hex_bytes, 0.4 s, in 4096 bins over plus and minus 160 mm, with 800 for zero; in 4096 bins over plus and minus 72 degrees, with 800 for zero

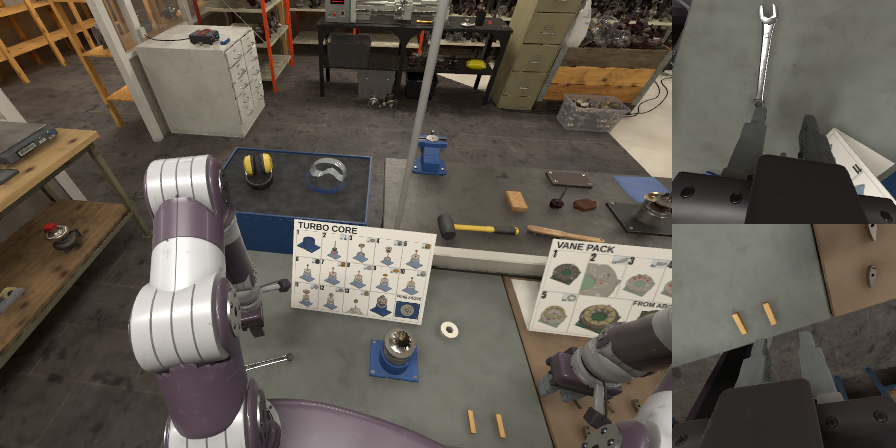R 457 696 192, 0 100 1, 96 0 -27, 30. L -202 746 362, 0 100 1, -24 -1 97, 34. Base. Camera 1790, 0 72 70, 100 0 0

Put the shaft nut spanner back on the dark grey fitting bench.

done
